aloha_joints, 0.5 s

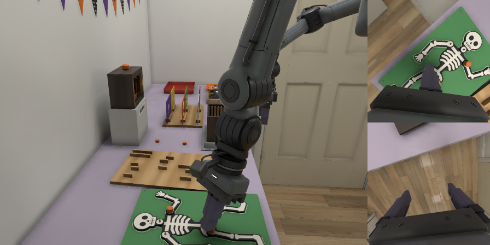R joints 71 4 -108 82 -68 -16 -47, 391 27 23, 0 1 -100, 57 -82 -1, 94. L joints -9 105 -70 101 -7 -13 -7, 127 698 41, 6 30 -95, 98 -19 0, 0. Torso joints 574. Base. Camera -149 1039 441, 66 -65 -37, -70 -71 -1
[-0.163, 1.834, -1.229, 1.756, -0.130, -0.234, -0.123, 0.00, 1.236, 0.064, -1.886, 1.434, -1.180, -0.285, -0.815, 1.00, 0.574, 0.000, 0.000, 0.000]

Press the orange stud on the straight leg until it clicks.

[-0.166, 1.780, -1.220, 1.730, -0.136, -0.259, -0.135, 0.00, 1.239, 0.072, -1.886, 1.443, -1.182, -0.286, -0.813, 1.00, 0.573, 0.000, 0.000, 0.000]
